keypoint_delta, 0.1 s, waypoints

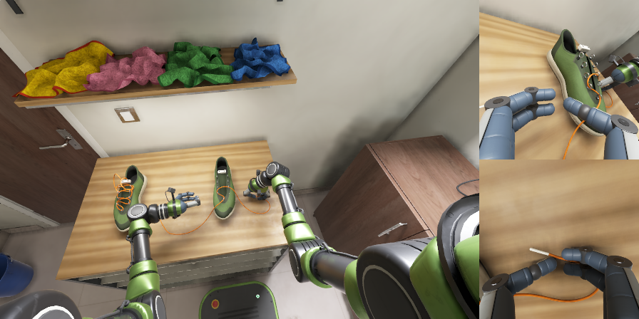R 83 906 442, 0 100 0, 100 0 3, 7, tips 0 -12 128, 12 12 131, -12 12 130. L -193 813 403, 55 50 67, 83 -41 -37, 10, tips 0 14 129, 12 -13 131, -12 -13 131. Base. Camera 1785, 0 80 60, 100 0 0

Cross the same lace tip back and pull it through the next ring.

R502502500506501499493501498t500503501i500495500m500495500 L500500501500501499500501499t500500500i500501500m500500500 B501500500
